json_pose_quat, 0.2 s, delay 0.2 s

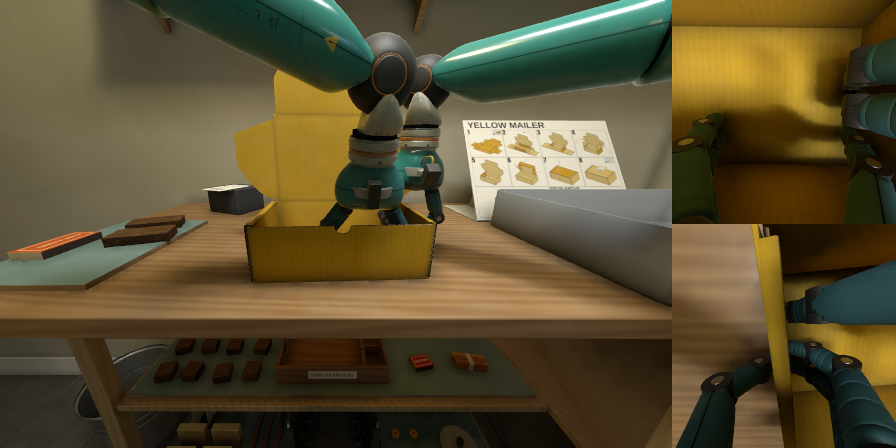R 562 -125 30, 1 1 -100, -1 100 1, 4, tips 0 -10 142, 12 10 145, -12 11 145. L 515 -42 18, 22 2 -98, 1 -100 -2, 126, tips 0 72 147, 12 -74 147, -12 -74 147. Base. Head 0 17. Camera 195 0 169, 96 0 -30, 0 -100 0
{"right": {"position": [0.562, -0.125, 0.030], "rotation": [0.007, -0.005, 1.000, 0.004], "gripper": 0.004, "thumb": [0.000, -0.010, 0.142], "index": [0.012, 0.010, 0.145], "middle": [-0.012, 0.011, 0.145]}, "left": {"position": [0.515, -0.042, 0.018], "rotation": [0.010, -0.994, -0.005, -0.109], "gripper": 0.126, "thumb": [0.000, 0.072, 0.147], "index": [0.012, -0.074, 0.147], "middle": [-0.012, -0.074, 0.147]}, "base": [0.000, 0.000, 0.000], "head": [-0.002, 0.300]}

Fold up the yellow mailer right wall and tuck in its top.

{"right": {"position": [0.561, -0.122, 0.028], "rotation": [0.005, -0.005, 1.000, 0.004], "gripper": 0.011, "thumb": [0.000, -0.013, 0.142], "index": [0.012, 0.015, 0.145], "middle": [-0.012, 0.015, 0.145]}, "left": {"position": [0.515, -0.043, 0.004], "rotation": [0.014, -0.994, -0.003, -0.107], "thumb": [0.000, 0.078, 0.144], "index": [0.012, -0.073, 0.146], "middle": [-0.012, -0.074, 0.146]}}
